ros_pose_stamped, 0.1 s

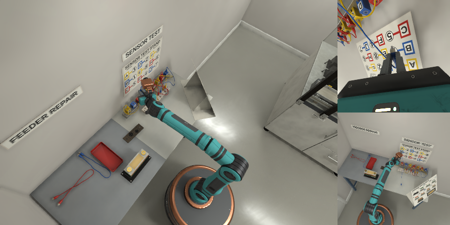R 830 -64 259, 87 -34 -35, 39 92 6, 12. Camera 302 538 1339, 22 -48 -85, -77 -62 15
pose: {position: {x: 0.8297, y: -0.0643, z: 0.2592}, orientation: {x: 0.178, y: 0.803, z: -0.088, w: 0.561}}
gripper: {position: 0.0123}

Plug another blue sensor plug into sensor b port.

pose: {position: {x: 0.8670, y: -0.0471, z: 0.2017}, orientation: {x: 0.167, y: 0.824, z: -0.087, w: 0.534}}
gripper: {position: 0.0000}
